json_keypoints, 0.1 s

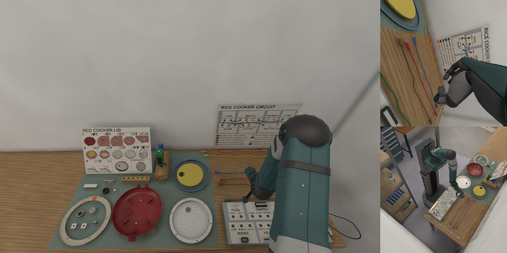R 554 -96 170, 28 -45 -85, 92 37 11, 12, tips 17 28 106, 18 66 108, 7 43 74. Base. Camera 24 182 977, 74 8 -66, 10 -99 0
{"arm": {"points": [520.8, -42.3, 272.5, 539.2, -101.9, 168.7, 568.7, -90.0, 172.1], "thumb": [17.1, 27.7, 106.5], "index": [17.5, 66.2, 107.8], "middle": [6.6, 43.1, 74.1]}, "base": [0.0, 0.0, 0.000]}

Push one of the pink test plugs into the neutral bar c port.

{"arm": {"points": [567.5, -13.9, 277.1, 581.8, -61.0, 166.5, 611.6, -50.1, 170.3], "thumb": [17.1, 27.4, 106.0], "index": [17.5, 66.1, 107.9], "middle": [6.6, 43.1, 74.3]}, "base": [-0.1, 0.0, 0.000]}
